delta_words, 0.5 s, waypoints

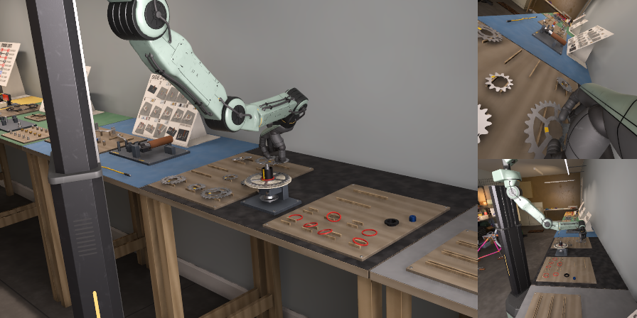R 72 651 2066, 1 100 1, -51 0 86, 24, tips 22 27 129, 23 86 130, 8 54 78, -14 50 69. Base. Camera 691, -2 29 96, 100 8 0

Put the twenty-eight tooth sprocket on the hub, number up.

R left 14 up 76 near 160 tipaway 1 cw 10 tipright 1 close 15t500504499i501496499m500499501r500500501 B500500500
